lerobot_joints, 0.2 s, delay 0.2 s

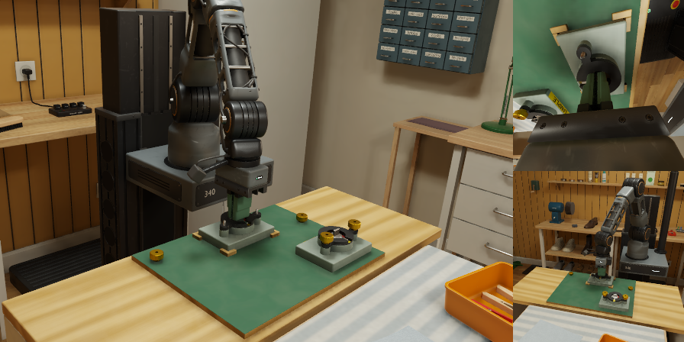R joints 27 21 118 -1 41 -115, 408 -179 65, 0 -1 -100, -100 2 0, 3. Torso joints 479. Base. Camera 1051 -854 482, -63 70 -33, 73 68 6
{"j1.pos": 27.0, "j2.pos": 20.8, "j3.pos": 118.3, "j4.pos": -0.7, "j5.pos": 40.8, "j6.pos": -115.1, "grip.pos": 3, "t1.pos": 478.7, "forward.pos": 0.0, "left.pos": 0.0, "turn_left.pos": 0.0}

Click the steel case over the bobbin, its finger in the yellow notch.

{"j1.pos": 27.0, "j2.pos": 21.8, "j3.pos": 118.3, "j4.pos": -0.7, "j5.pos": 40.1, "j6.pos": -115.2, "grip.pos": 0, "t1.pos": 477.3, "forward.pos": 0.1, "left.pos": 0.0, "turn_left.pos": 0.0}
